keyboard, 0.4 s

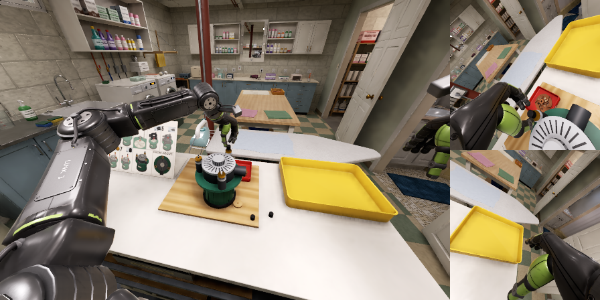R 470 215 289, 0 100 -1, 50 1 87, 96, tips 15 -12 123, 21 106 124, 4 106 125, -13 107 122, -28 104 102. L 15 307 531, -1 100 0, -60 -1 -80, 25, tips 15 -27 124, 24 -67 125, 6 -67 125, -10 -40 66, -22 -39 59. Base. Camera 1424, 0 55 84, 100 0 0

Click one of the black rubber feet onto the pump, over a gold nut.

L> f10 s1 x6 thumb 0 -4 0 index 0 5 0 middle 0 5 0
